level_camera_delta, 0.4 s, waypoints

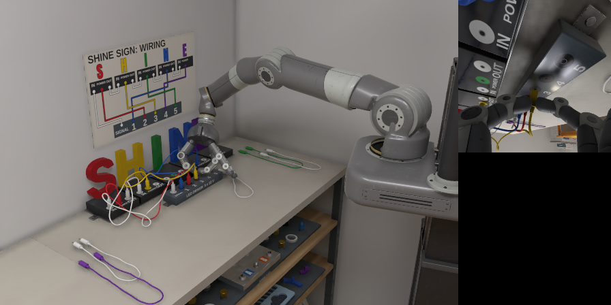R -116 750 1570, -17 82 -55, 97 4 -25, 5, tips 0 -17 159, 30 126 155, 0 11 159, -30 125 157. Base. Camera 804, 0 40 92, 100 1 0

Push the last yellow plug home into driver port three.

R501503500500500499497t500498500i500500500m500500500r500501499 B500500500
